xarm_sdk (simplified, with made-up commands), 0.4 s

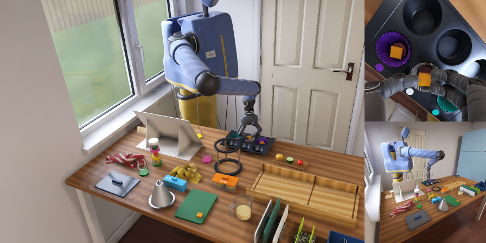R 485 -19 41, 0 1 -100, -37 -93 -1, 21, tips 0 -24 158, 15 20 160, -15 19 160. Base. Camera 1796 -1179 1132, -78 41 -47, 51 85 -10
arm.set_servo_cartesian([485.4, -18.5, 40.9, -179.5, 0.1, -21.9])
arm.set_gripper_position(115)
arm.move_thumb(0.0, -23.6, 158.4)
arm.move_index(15.2, 19.6, 160.1)
arm.move_middle(-15.2, 19.4, 159.9)
base.move(0.0, 0.0, 0.0)

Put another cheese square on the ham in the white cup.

arm.set_servo_cartesian([485.8, -18.3, 43.2, -179.5, 0.1, -21.9])
arm.set_gripper_position(138)
arm.move_thumb(0.0, -26.3, 158.4)
arm.move_index(15.2, 22.1, 160.2)
arm.move_middle(-15.2, 22.0, 160.1)
